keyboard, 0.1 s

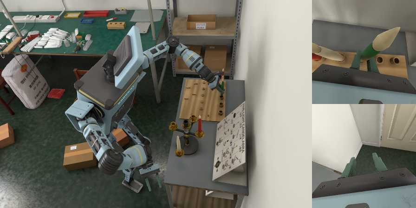R -177 1384 625, 25 53 -81, -96 1 -29, 50. L 322 1351 1313, 61 76 -22, -33 0 -94, 18. Base. Camera 1445, -9 73 67, 99 12 0

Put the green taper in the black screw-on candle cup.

L> a3 r12 s3 x6
